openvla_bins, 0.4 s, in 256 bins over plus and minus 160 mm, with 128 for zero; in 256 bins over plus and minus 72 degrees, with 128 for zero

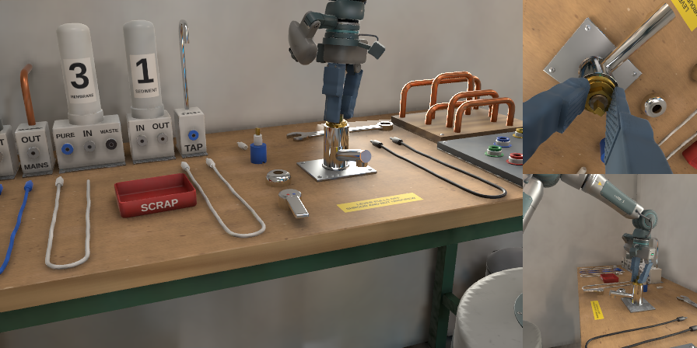R 141 -114 992, -6 96 26, -71 14 -69, 23. Camera 360, -3 -94 -35

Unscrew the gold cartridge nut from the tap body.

135 128 126 125 48 98 2
